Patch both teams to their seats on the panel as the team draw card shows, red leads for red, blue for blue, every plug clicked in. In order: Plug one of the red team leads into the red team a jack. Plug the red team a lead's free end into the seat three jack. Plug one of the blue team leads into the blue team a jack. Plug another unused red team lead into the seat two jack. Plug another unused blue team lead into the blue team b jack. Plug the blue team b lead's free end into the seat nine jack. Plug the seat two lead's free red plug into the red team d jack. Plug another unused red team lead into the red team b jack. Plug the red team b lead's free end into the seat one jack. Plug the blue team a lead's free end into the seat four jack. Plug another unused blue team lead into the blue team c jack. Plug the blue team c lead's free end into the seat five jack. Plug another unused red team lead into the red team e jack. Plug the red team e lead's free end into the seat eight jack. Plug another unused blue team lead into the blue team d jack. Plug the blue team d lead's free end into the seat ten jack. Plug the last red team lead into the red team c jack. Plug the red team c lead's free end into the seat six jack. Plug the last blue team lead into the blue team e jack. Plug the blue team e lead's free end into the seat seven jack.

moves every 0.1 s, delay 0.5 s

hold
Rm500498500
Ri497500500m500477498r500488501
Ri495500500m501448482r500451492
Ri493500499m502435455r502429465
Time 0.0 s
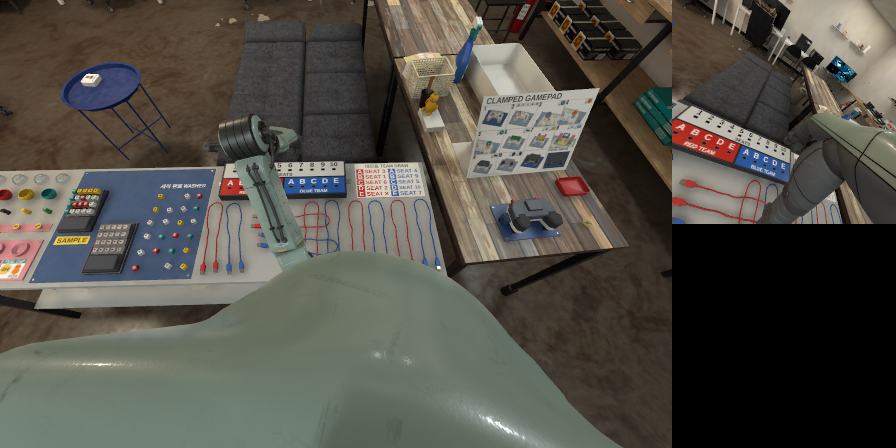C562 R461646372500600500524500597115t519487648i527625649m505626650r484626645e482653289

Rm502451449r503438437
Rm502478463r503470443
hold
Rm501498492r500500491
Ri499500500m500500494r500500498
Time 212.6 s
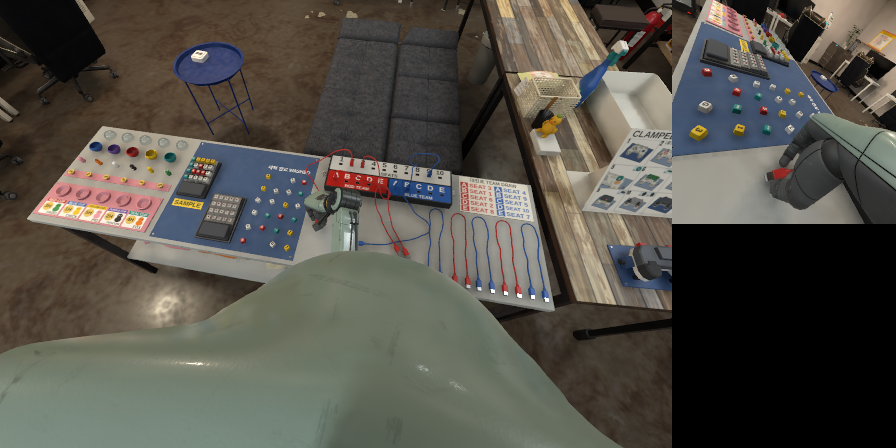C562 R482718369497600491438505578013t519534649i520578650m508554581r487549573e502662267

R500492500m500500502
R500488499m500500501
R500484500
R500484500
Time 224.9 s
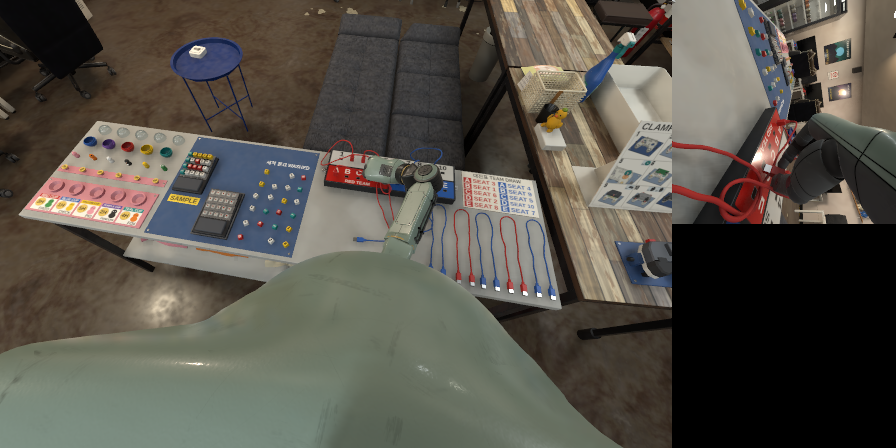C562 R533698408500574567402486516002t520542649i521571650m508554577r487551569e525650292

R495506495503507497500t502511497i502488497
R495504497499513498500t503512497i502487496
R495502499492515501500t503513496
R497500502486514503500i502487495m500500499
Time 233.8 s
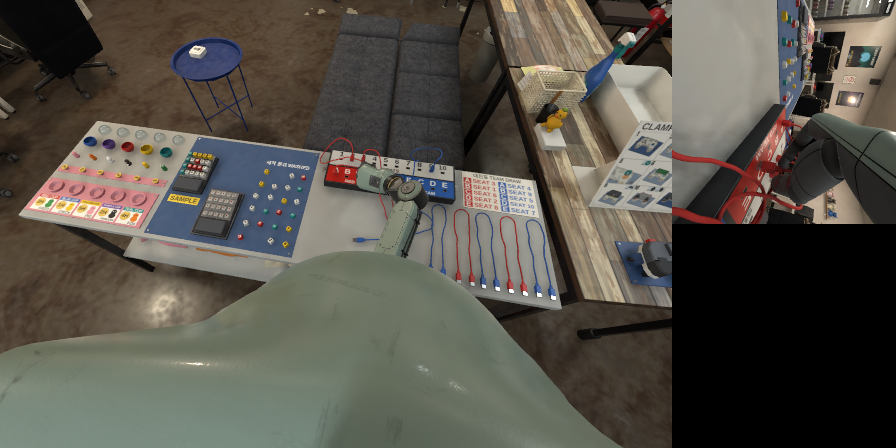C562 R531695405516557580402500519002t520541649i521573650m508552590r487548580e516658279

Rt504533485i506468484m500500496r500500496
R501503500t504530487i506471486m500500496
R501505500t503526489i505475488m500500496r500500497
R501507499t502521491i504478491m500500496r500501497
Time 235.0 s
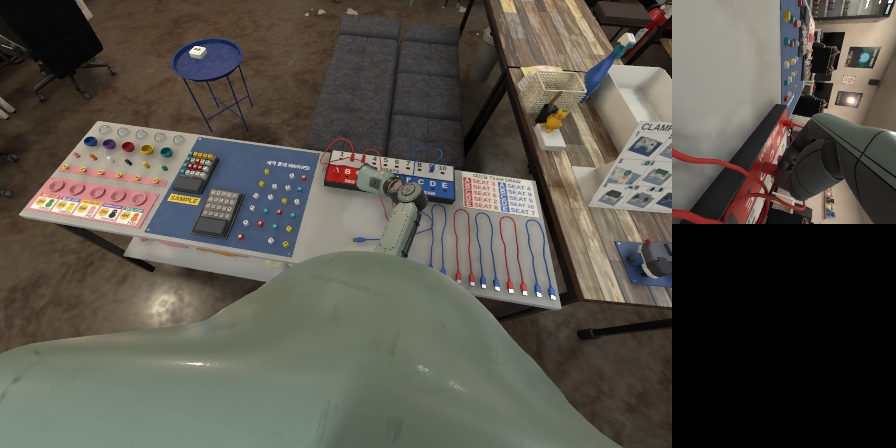C562 R531698405515557581402500519000t518547648i522568650m508553578r487549570e517658279

Rt504511496i503486495
R501511500t504510497i502487496
R500508500t503502499i501494498m500498503r500498504
R500506500t503492501i500503500m500499509r500497508
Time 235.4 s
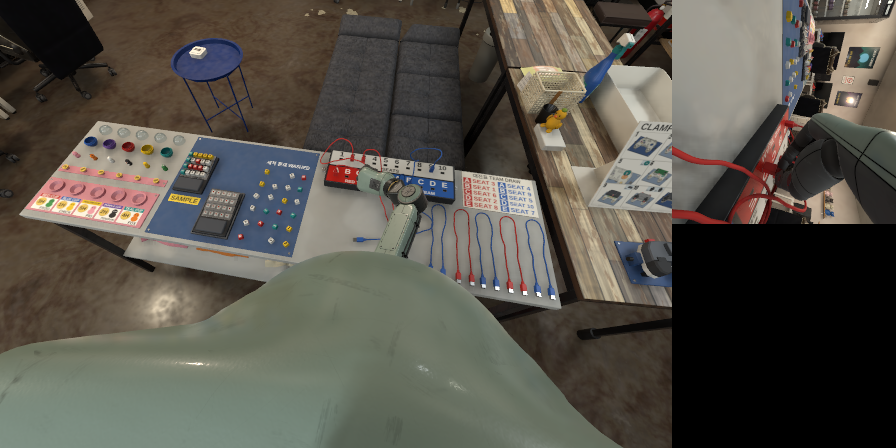C562 R532698406515556581402500519000t517548648i522569650m508554576r487552568e517658279

R500503501t502488501i499508500r500498507
R500500500t502487501i499509500m500500506r500499507
R500496500t500492501i499506500m500500503r500499505
R500493498t500497500i500502500m500500503r500499504
R498490495
R497485490i500499500m500500503
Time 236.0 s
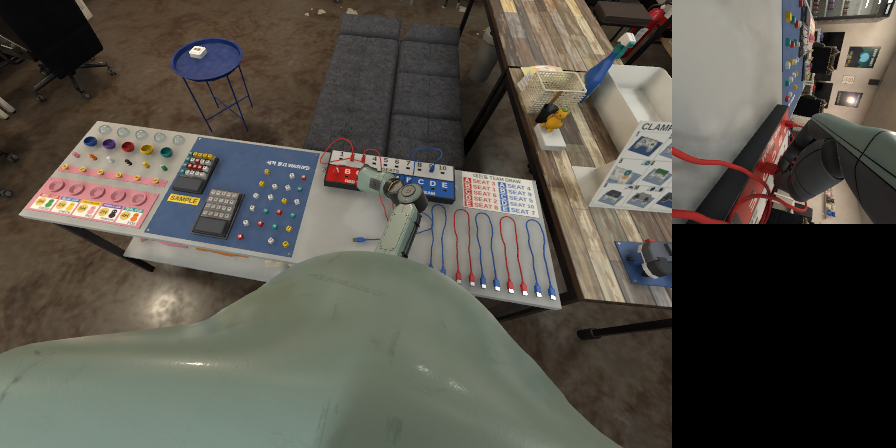C562 R532698405515557581402500519000t519544648i521571650m508552581r487549573e516658279

R496479484
R496473477
R495468472
R496467470500503502500
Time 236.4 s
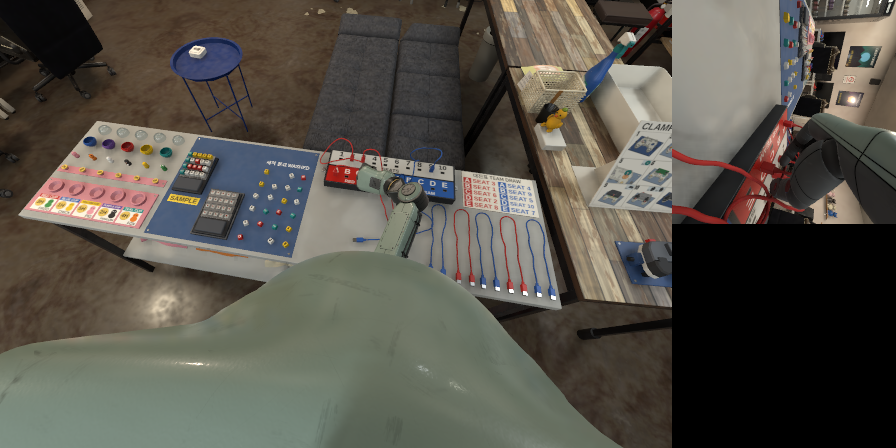C562 R531696404516557580402500519011t520535649i521578650m508552587r487548579e516658278

R501475473499512504500
R505484476499520506500
R507492479500523507500
R508497481500524507500
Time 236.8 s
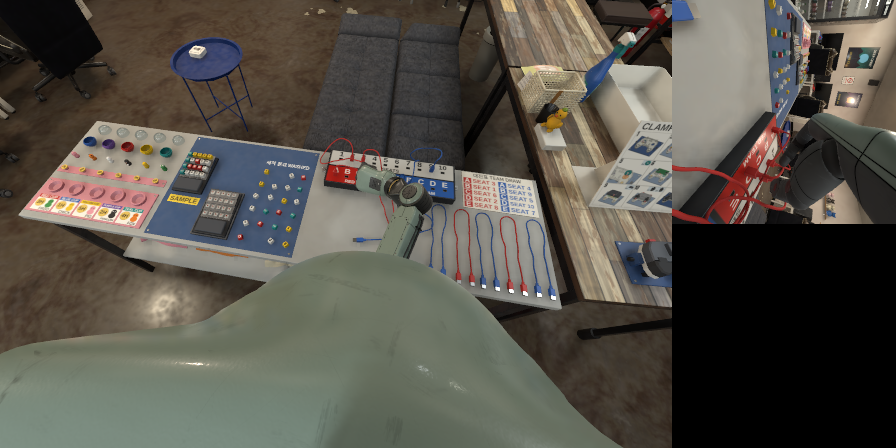C562 R530686395516557580402500519011t520535648i521578650m508552589r487548579e514660272

R508500482499524507500
R507502483499524507500
R507503485500524506500
R507503486500523506500
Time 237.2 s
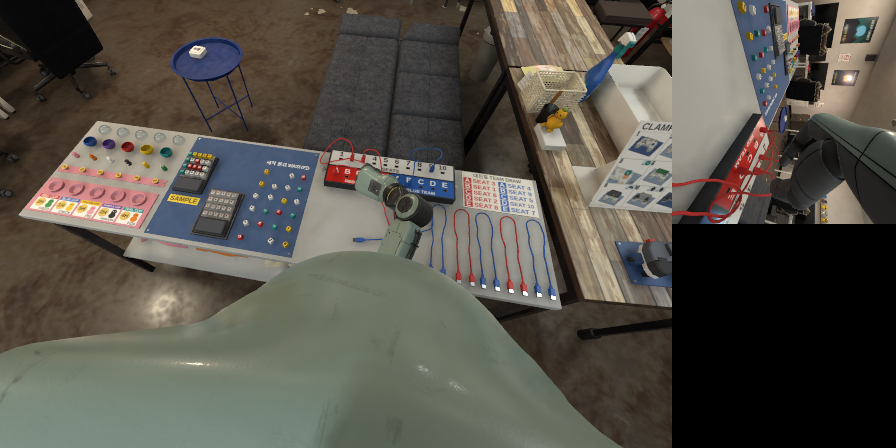C562 R531676382531560574410493544011t519535648i521578650m508552589r487548579e506663256

R507502487500522506500
R506503488499521506500
R506504489499520506500
R506503489499521506500
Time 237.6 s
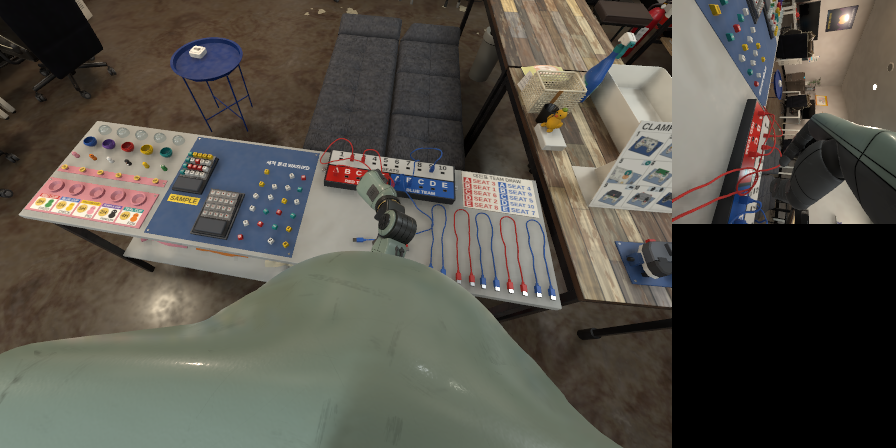C562 R536676374549566558434485573011t519535648i521578650m508552589r487548579e500664244

R506503488499522506500
R507504488499523506500
R508505488499523507500
R509504488499524507500
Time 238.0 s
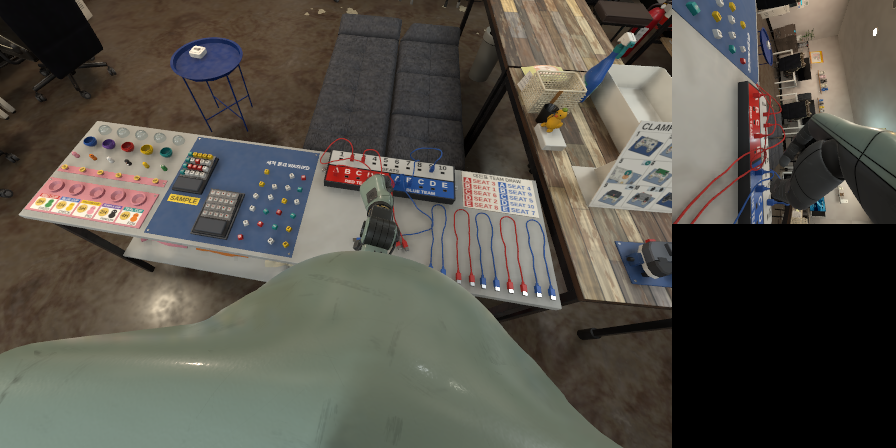C562 R539678368557571542459481589011t519535648i521578650m508552589r487548579e499664240

R509504488499524507500
R508505488499524507500
R509506488499524506500
R509508488498524507500
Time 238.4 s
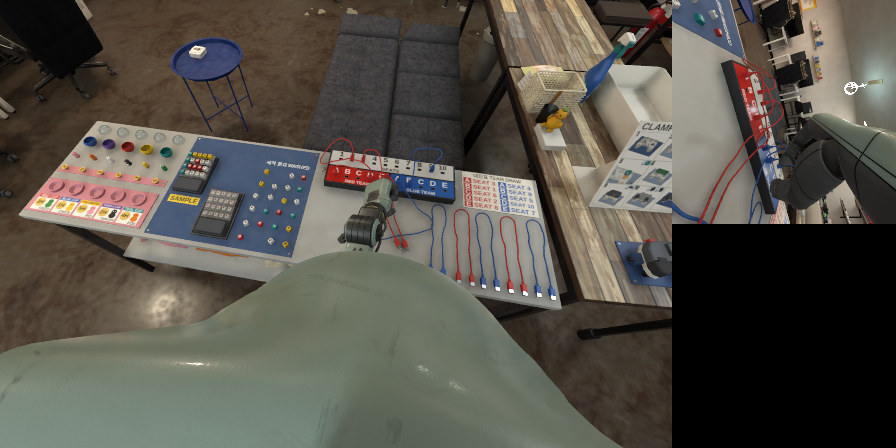C562 R542680362561577521493480598011t519535648i521578650m508552589r487548580e500664239

R509509488498524507500
R510510487498523507500
R510511487498523507500
R510513488498524507500
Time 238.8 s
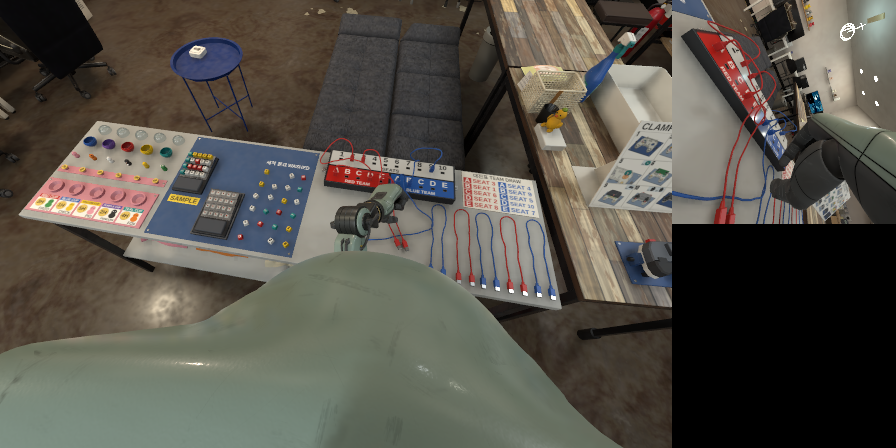C562 R546682355555583499530481593011t519535648i521578650m508552589r487548580e501664244

R509516488499523507500
R509516489499521506500
R508515490499518505500
R507515491499514505500
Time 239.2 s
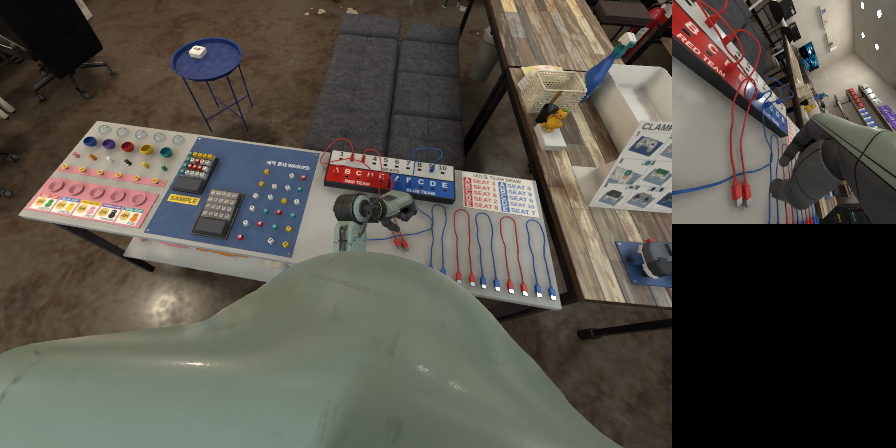C562 R549686349542589480563488576011t519535648i521578650m508552589r487548580e502664252

R505514492499509503500
R504511494499505501500
hold
hold
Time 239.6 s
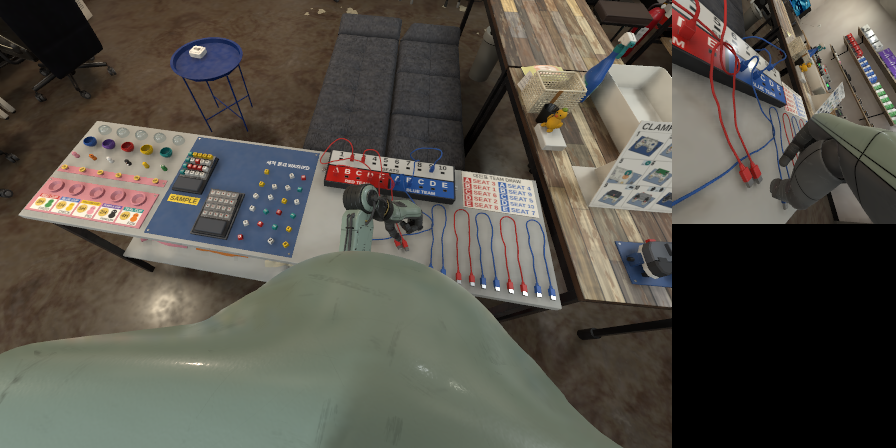C562 R553693343524592467586496551011t519535648i521578650m508552589r487548580e503663260

hold
R500500500
hold
hold
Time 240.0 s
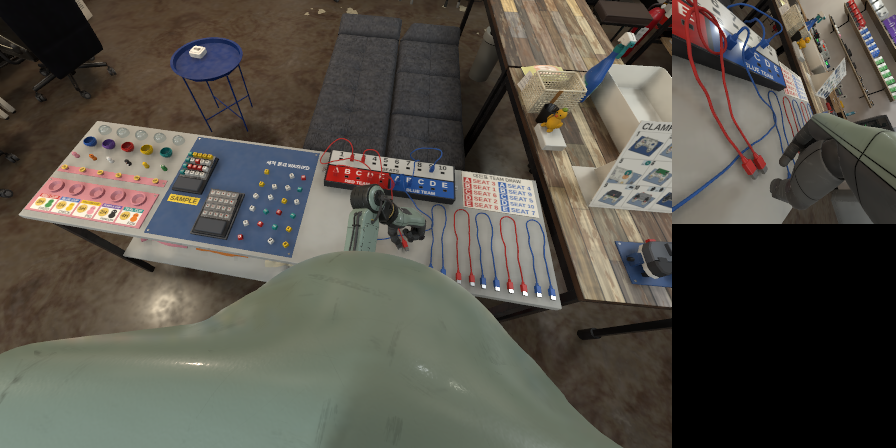C562 R554699340515592464592500539011t519535648i521578650m508552589r487548580e504663262

R498506505491503499500
R496511510482505497500
R496511513480505496500
R496510510481505496500
R497510507484505497500
R498511505487504498500
R499512503491503499500
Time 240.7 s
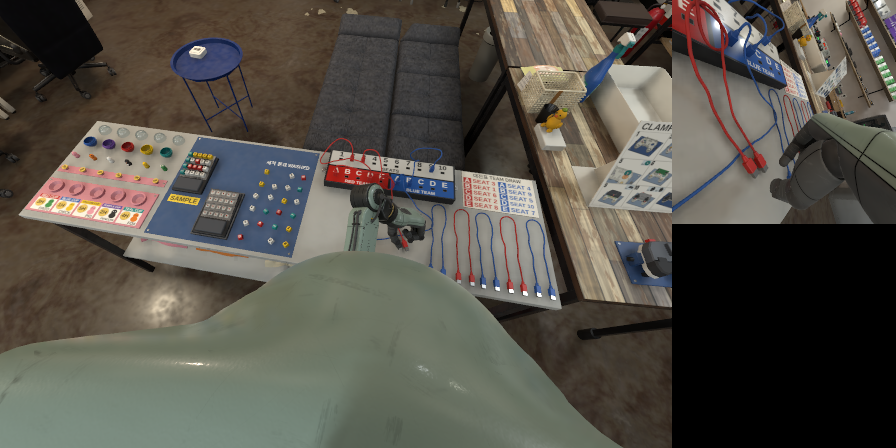C562 R554700340515590459593502538011t519535648i521578650m508552589r487548580e504662266

R499512502496501500500
R500510500
R501505499
R502504499
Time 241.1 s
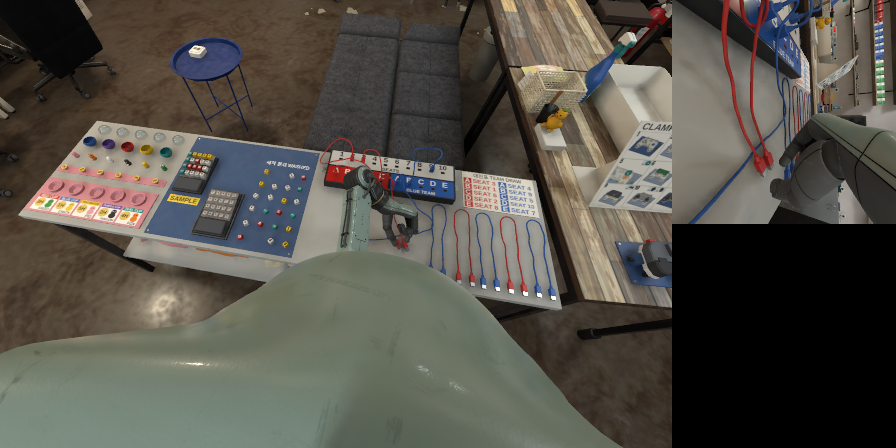C562 R553704343516573433596506529011t519535648i521578650m508552589r487548580e506657284

R504504500
R505504500
R506504499
R506504499i499504501
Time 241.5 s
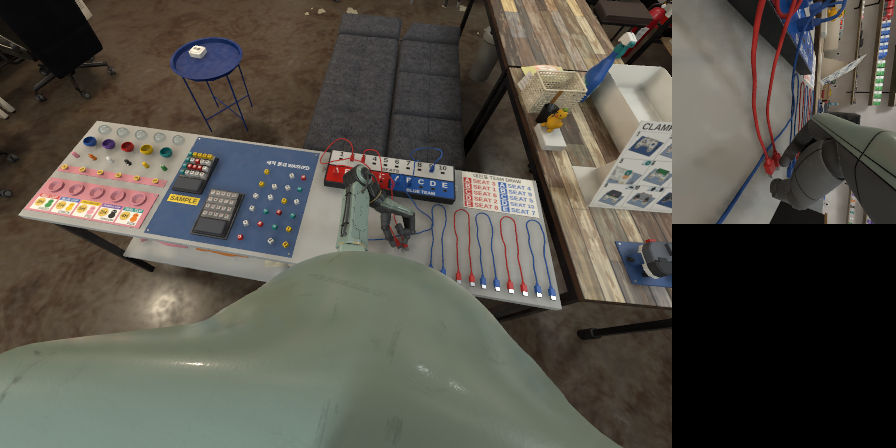C562 R552708344515566427596507526011t519535648i521577650m508552589r487548580e506654291

R505503499i499506501
R504502499i499507502
R503499499i499508502
R502497499
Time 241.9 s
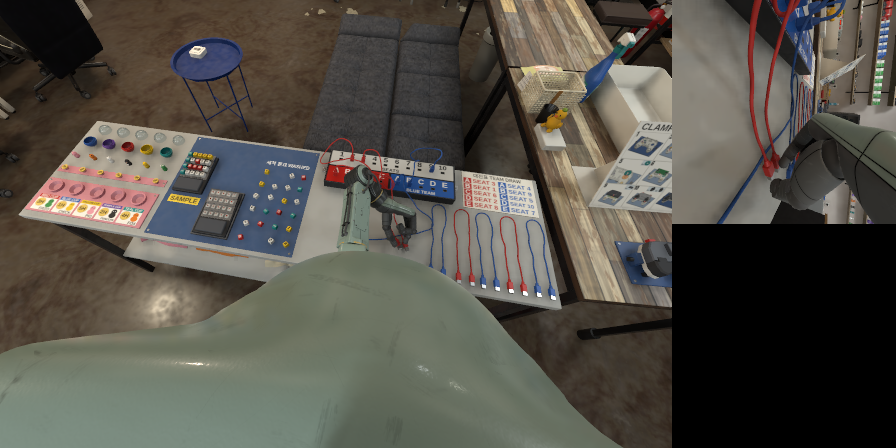C562 R554708344515567427596507526009t519535648i521574649m508552589r487548580e507654291

R501497500500500500500i499500500
Ri500497499
hold
hold
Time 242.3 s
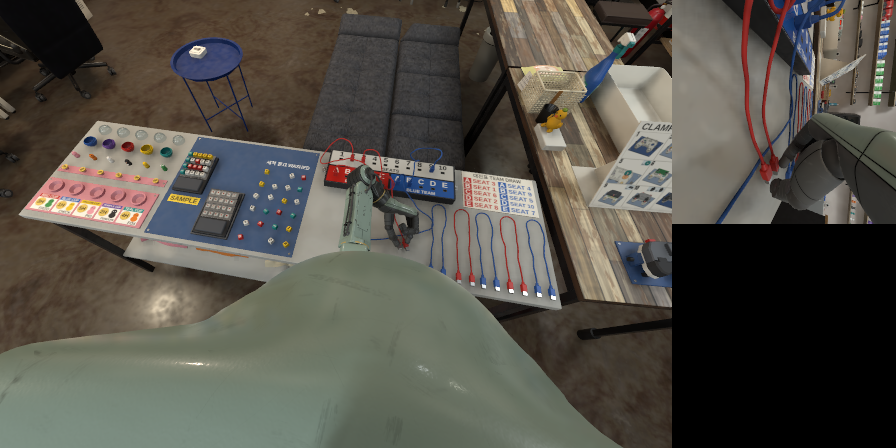C562 R556708344515567427596507526010t519535648i521576650m508552589r487548580e507654291

R495499503501500498500
R489498506502500495500
R488499508502500495500
R488500509501500495500
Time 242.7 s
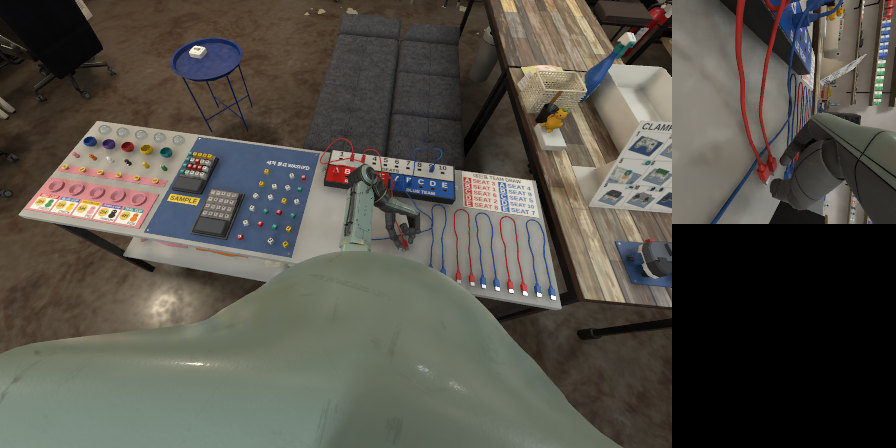C562 R556707344515567427596507526012t519535648i520580651m508552589r487548580e507654291

R489500509501500495500
R490501508501499495500
R494505504
R498509501
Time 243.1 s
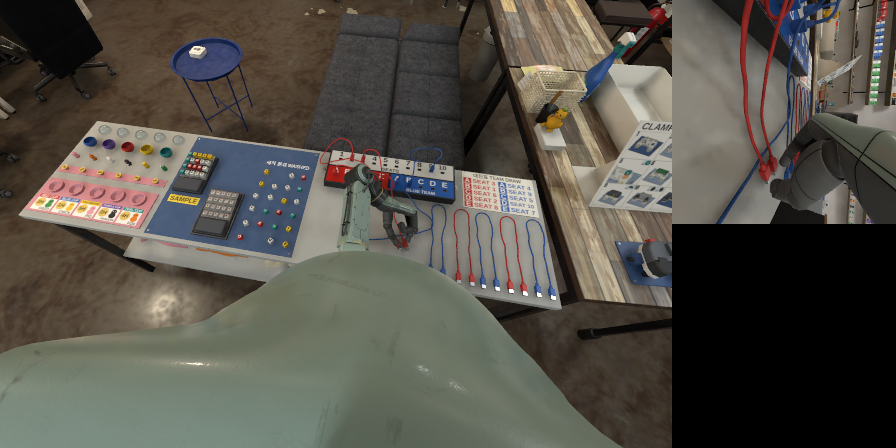C562 R554707345517567428596503526011t519535648i520578650m508552589r487548580e506654291

R500509500
R500507500
R501505500
R502502500
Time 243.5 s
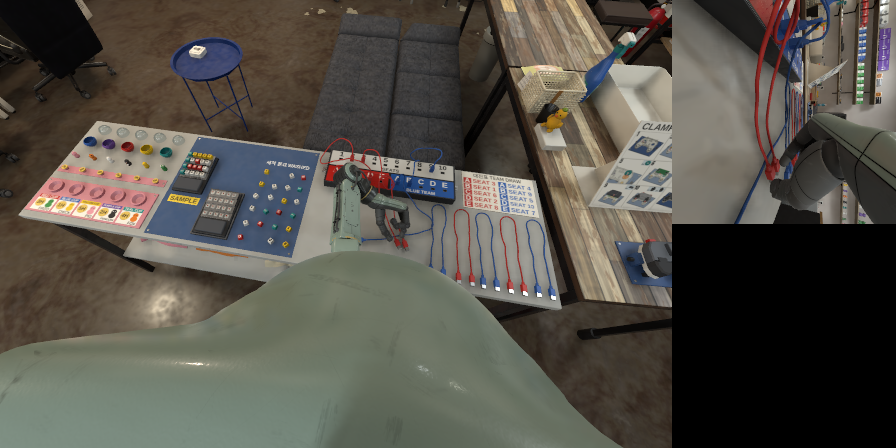C562 R549707349523567429596495527011t519535648i520578650m508552589r487548580e503652294

R504501499
R506500499
R507500498
R506500496
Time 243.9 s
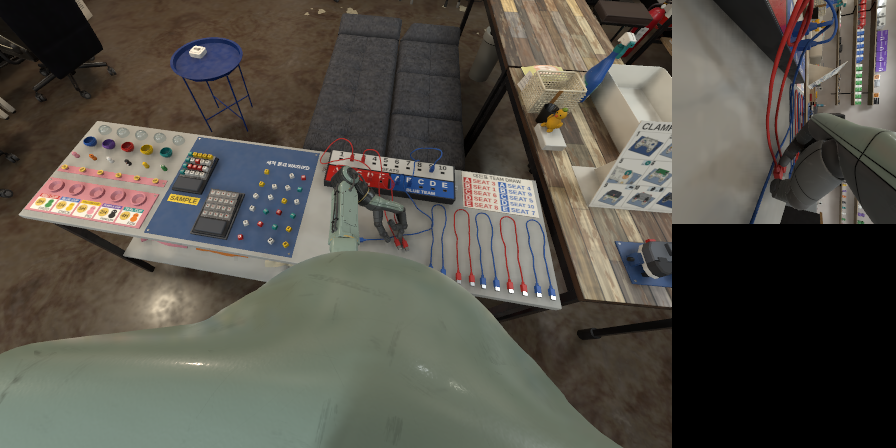C562 R548711350523567429596495527011t519535648i520578650m508552589r487548580e503652295

R504500495
R502501495
R501501496
R500501497
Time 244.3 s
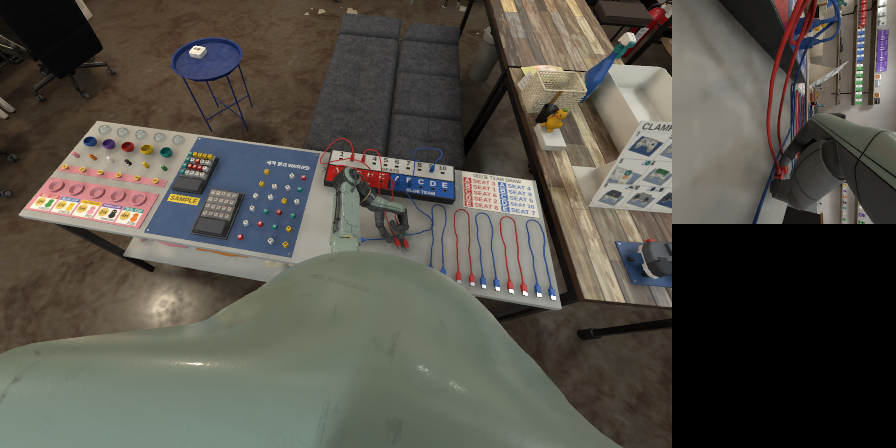C562 R550711349523567429596495527011t519535648i520578650m508552589r487548580e504652295

R499501498
hold
hold
Ri500499500
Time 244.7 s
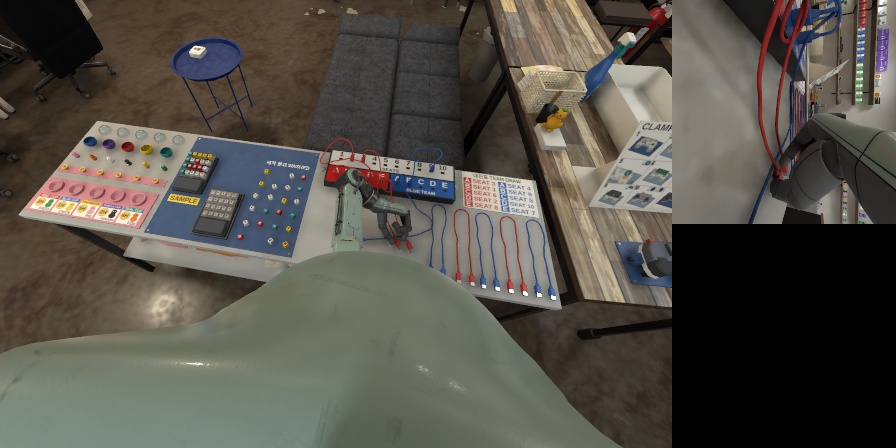C562 R552711348523567429596495527011t519535648i520578650m508552589r487548580e504653293

Rt501503500i501496500
hold
Rt501504500i501496500
Rt501504500i500496500
Ri500496500
Rt501504500i500496500
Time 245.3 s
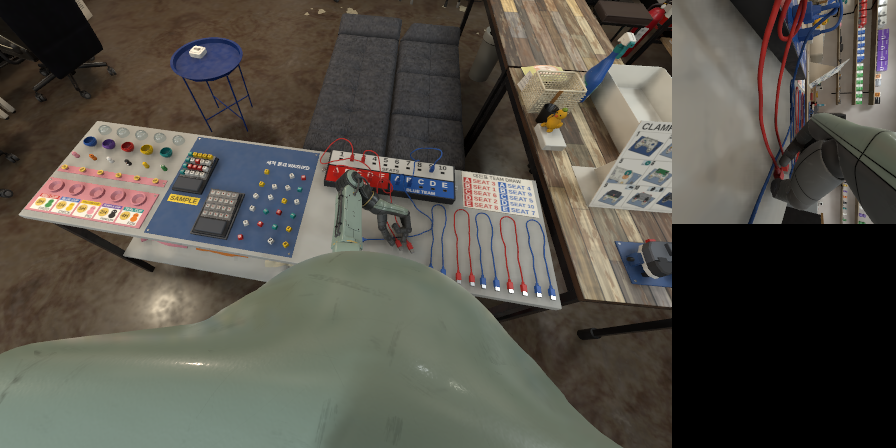C562 R552711347523567429596495527011t519535648i521578650m508552589r487548580e504653293

Ri500495500
Rt501502499i500497499
Rt501507498i501493497m500500498r500501498
Rt502509497i502491496m500500496r500500496
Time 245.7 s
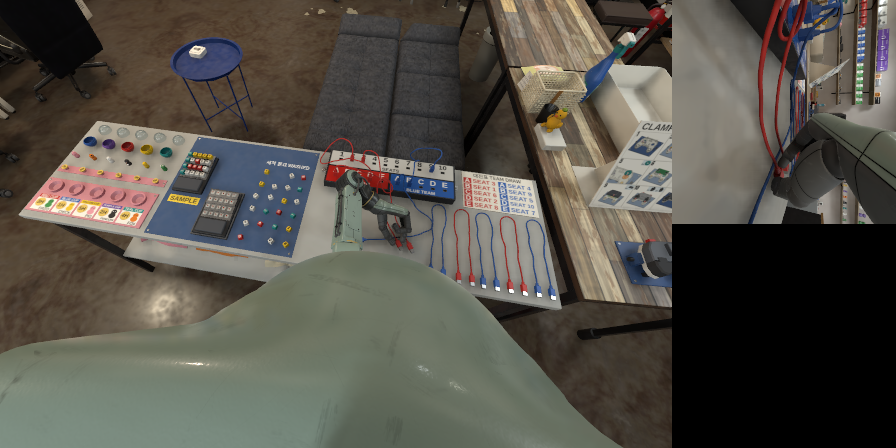C562 R552711347523567429596495527005t519538648i522573650m508552589r487548580e504653293

Rt501506499i501496499
Rm500500496r500500496
Ri500496499m500500496r500500497
Rm500500496r500500497
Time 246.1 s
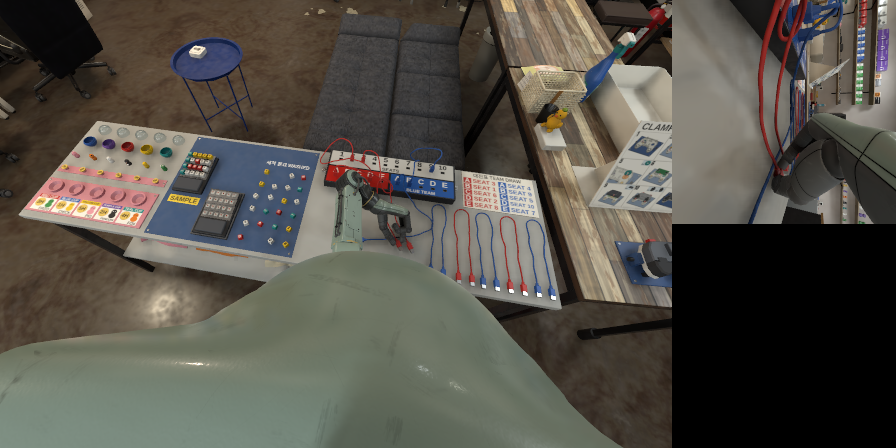C562 R552711347523567429596495527003t519540649i521570651m508552589r487548580e504653293

Ri501495498m500500496r500501497
hold
R500499500t501507498i501494498m500501497r500501497
R500492500i501493498m500501497r500501497
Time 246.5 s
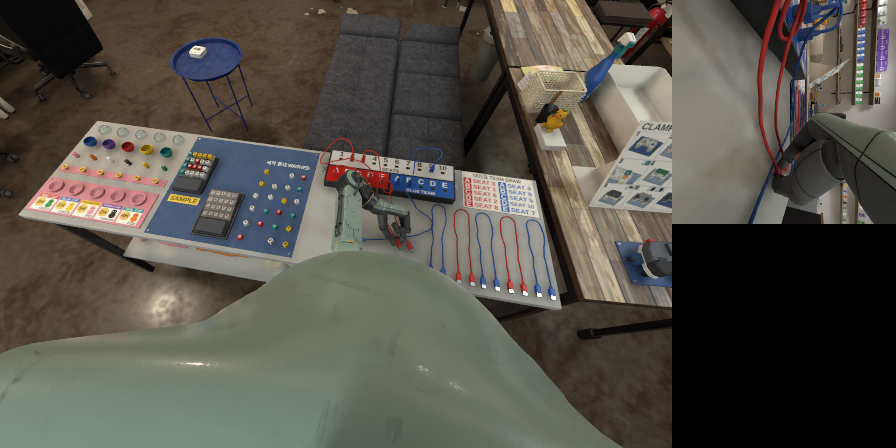C562 R552711347523567429596495527002t519540648i522570650m508552585r487548575e504653293

R499483501501501500500t502508498i501492498
R497474504506502500500m500501498r500501498
R494468510512504500500t501508498i501491498r500501499
R488470520517506500500m500500499
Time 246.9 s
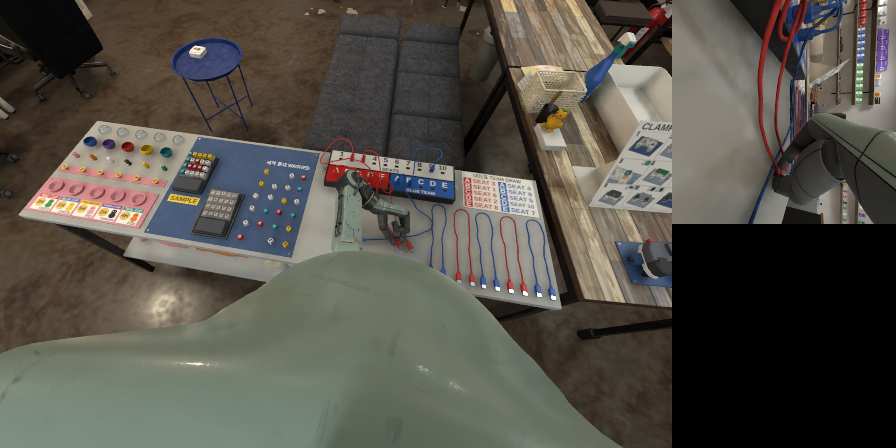C562 R552711347523567429596495527002t519540649i522570650m508553580r487550571e504653293

R482475528521507501500t501510497i501490497
R478479532522508501500t502513496i502488495
R478483533521509502500t502514496i502486495
R479486532521509503500t501509497i501492497m500500499r500501499
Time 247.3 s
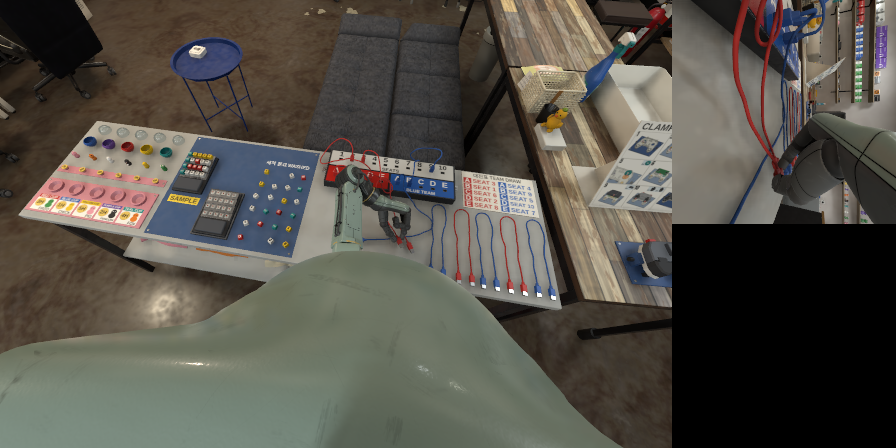C562 R551705348522570432597494525002t519541648i522570650m509554577r487550569e504654291

R478488531522509504500t501507498i501493498
R478489532522510505500
R478489532521511505500t502509498
R476490532520511506500t502508498
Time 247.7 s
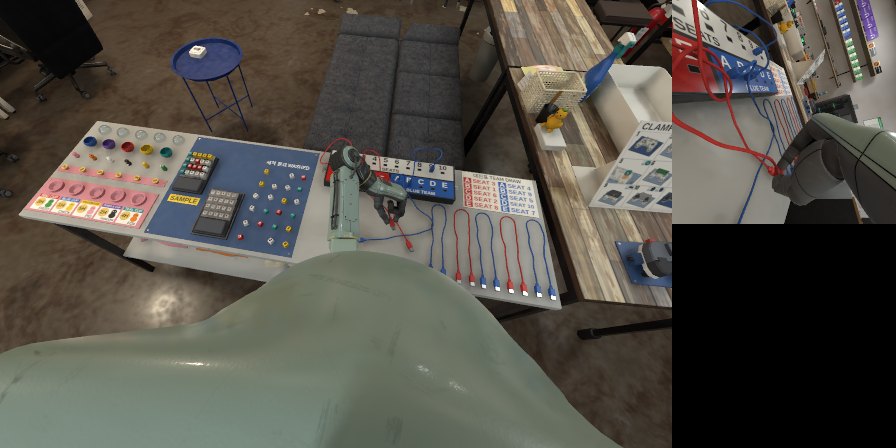C562 R544694360516588455599489512002t519541648i522569650m509554576r487551568e502653293

R475492532520511507500
R476494533519511507500i501491497
R476496532517511508500t502510497i502489496
R479498529514509507500t501512496i502488496
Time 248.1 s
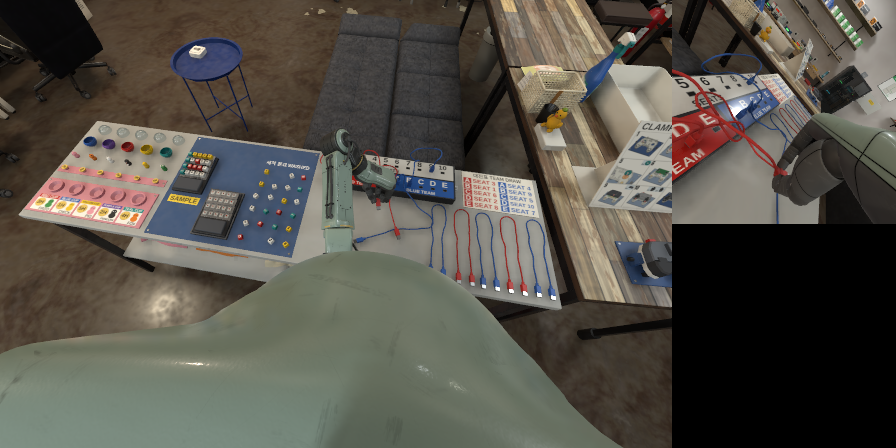C562 R534689376506599484600493494002t519541648i521570650m509554575r487552567e500650298

R482501525511507506500t502514495i503486495
R487506517508505504500t502516495i503485495
R493510509505503502500t503518494i503483493
R497507503t502514496i502485495
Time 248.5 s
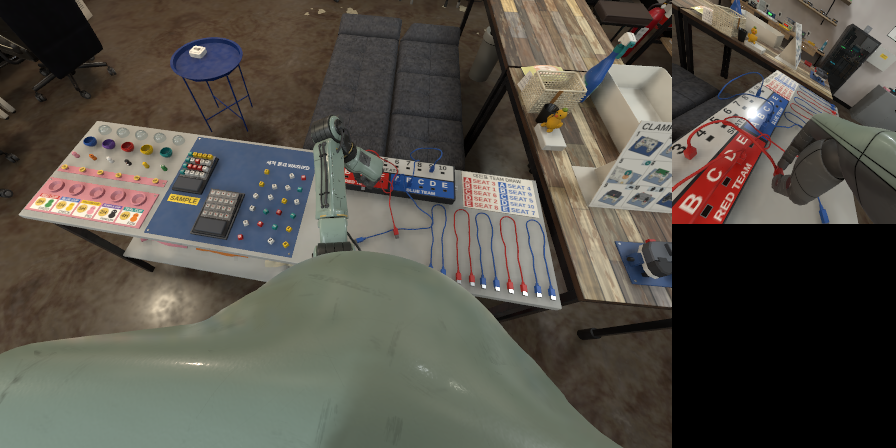C562 R521685394496598518596509475002t519541648i521570650m509554575r487552567e497646305

Rt501508498i500491497
R501500500t501507498i500493498
R501500500500500501500
R500500500
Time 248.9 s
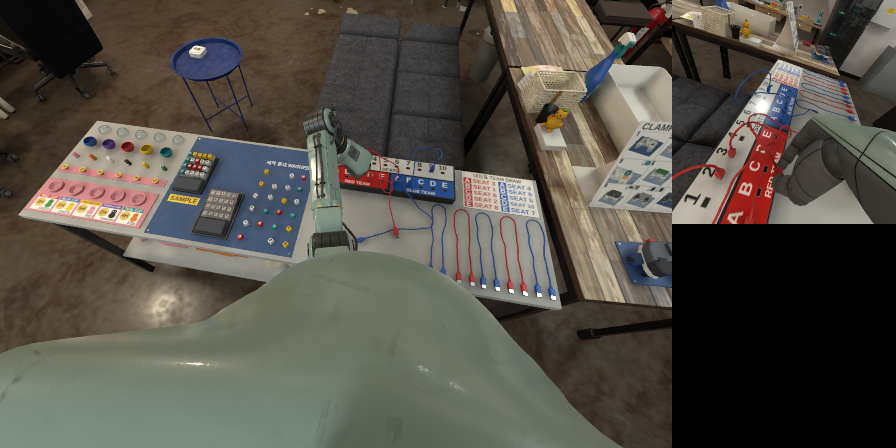C562 R514686404492594532593519468001t519541648i523569650m509554575r487552567e496644307

hold
R500501501
R498505505500499499500t501506499i501493498
R497510509
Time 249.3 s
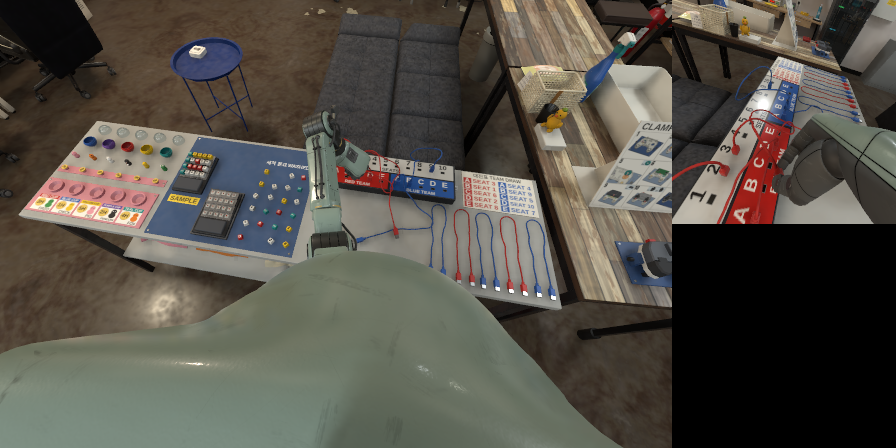C562 R513687405491594534592521467002t519541648i522569650m509554575r487552567e496644307

R496514510i501494498m500500501
R496516510r500499501
R497515507t501509497i501491497
R499511504t501510497i501489497
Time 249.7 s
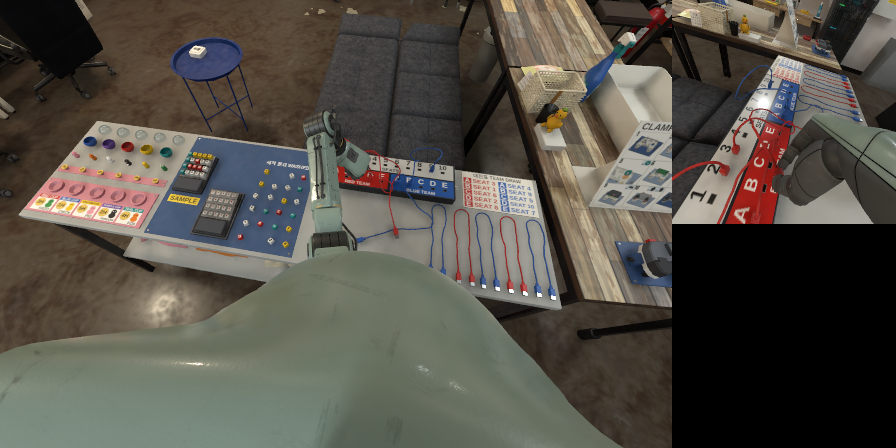C562 R513688405490594534592521467002t519541648i522570650m509554575r487552567e496644307

R499508501t501508498i501491498
R500506500t501506499i501493498
R502504501
R503504502t501508498i501492497
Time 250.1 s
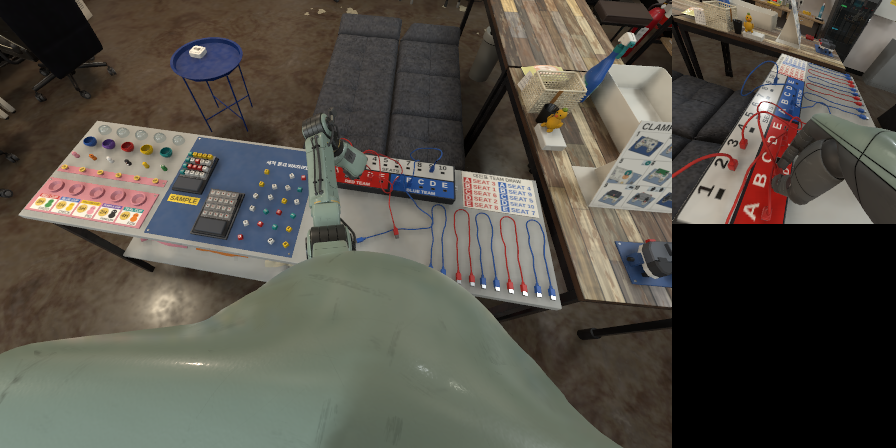C562 R512695410491594534592520468002t519541649i522570650m509554576r487552567e495641311

R503501503500500499500t501507498i501493498m500500501
R503501502502500497500r500500501
R499501500505501491500
R495502497507502486500
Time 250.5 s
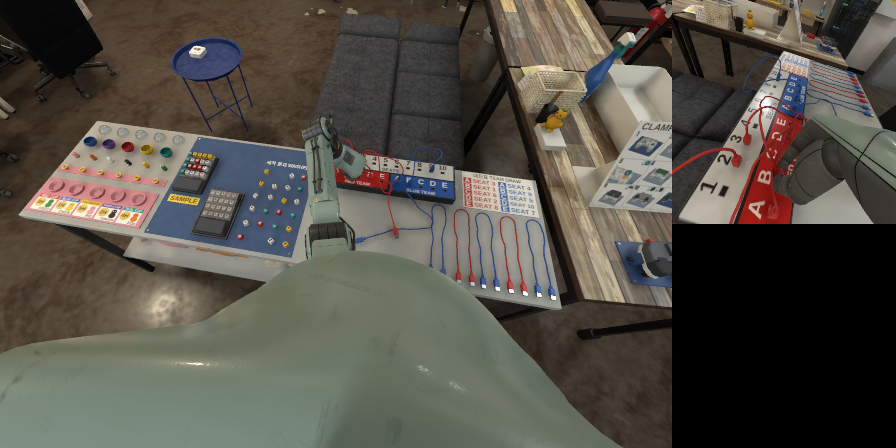C562 R511697411491594534592521468002t519541649i521570650m509554576r487551568e495641312

R492503495510504485500t501509498i501492498
R492504495512505487500t501510497i502490497r500500499
R494505493513504490500t501511497i502489496m500500499
R496505493514501494500t501510498i502490497
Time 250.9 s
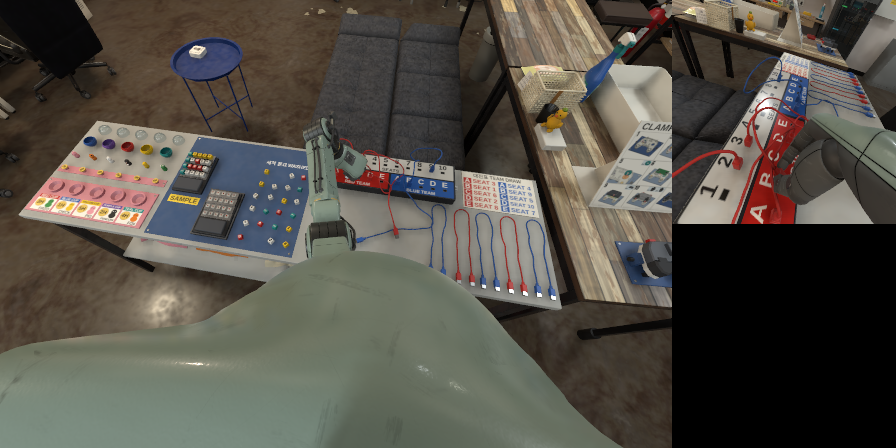C562 R513698411493593535593519468002t519540649i521569650m509554577r487551568e495640312

R498505493513494497500t501511497i502488496
R500505493511487498500t501513496i502487496
R501504495507485499500t501514495i502486495
R502502498503487500500i502485495
